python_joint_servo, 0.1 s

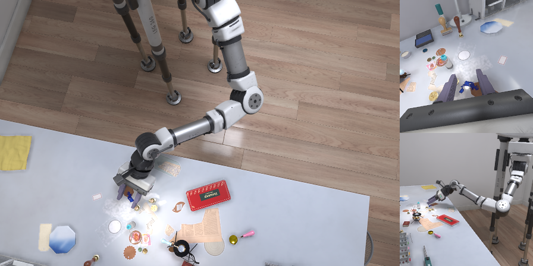R joints 6 52 81 108 159 62 -39, 528 -581 36, 30 -77 -56, -93 -37 0, 45. Torso joints 452. Camera 635 -348 893, -15 11 -98, 63 77 -1
arm.servo_j([0.104, 0.900, 1.412, 1.877, 2.774, 1.086, -0.686])
arm.gripper.move(0.045)
torso.move(0.452)

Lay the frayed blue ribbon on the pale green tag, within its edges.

arm.servo_j([0.095, 0.893, 1.418, 1.876, 2.778, 1.078, -0.682])
arm.gripper.move(0.012)
